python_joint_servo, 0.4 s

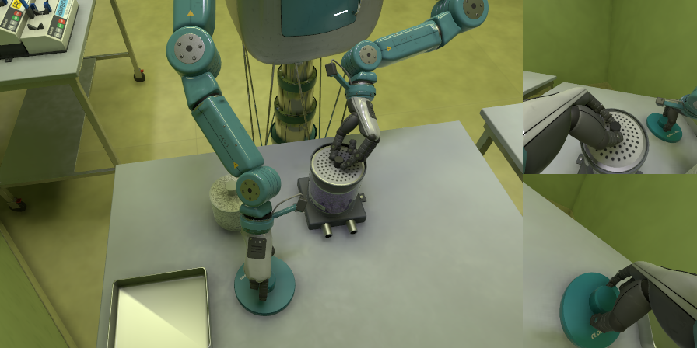R joints 56 22 -77 40 30 -41 69, 613 -306 32, 0 0 -100, 91 -42 0, 35, tips 18 12 124, 21 81 126, 6 44 65. L joints 48 15 -85 99 -7 -66 133, 462 -78 170, 27 -65 -71, -93 -38 0, 8, tips 15 -29 125, 15 -61 126, 6 -43 75. Torso joints 431. Base. Camera 915 -379 810, -58 16 -80, 29 96 -3
right.servo_j([0.976, 0.391, -1.351, 0.696, 0.521, -0.717, 1.207])
right.gripper.move(0.035)
right.move_thumb(0.018, 0.012, 0.124)
right.move_index(0.021, 0.081, 0.126)
right.move_middle(0.006, 0.044, 0.065)
left.servo_j([0.833, 0.265, -1.485, 1.725, -0.115, -1.151, 2.315])
left.gripper.move(0.008)
left.move_thumb(0.015, -0.029, 0.125)
left.move_index(0.015, -0.061, 0.126)
left.move_middle(0.006, -0.043, 0.075)
torso.move(0.431)
base.move(0.000, 0.000, 0.000)

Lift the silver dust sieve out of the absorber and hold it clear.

right.servo_j([0.980, 0.411, -1.349, 0.740, 0.517, -0.742, 1.214])
right.gripper.move(0.037)
right.move_thumb(0.016, 0.011, 0.124)
right.move_index(0.015, 0.082, 0.126)
right.move_middle(0.006, 0.044, 0.074)
left.servo_j([0.839, 0.268, -1.479, 1.740, -0.104, -1.164, 2.306])
left.gripper.move(0.000)
left.move_thumb(0.019, -0.065, 0.109)
left.move_index(0.023, -0.027, 0.107)
left.move_middle(0.006, -0.044, 0.070)
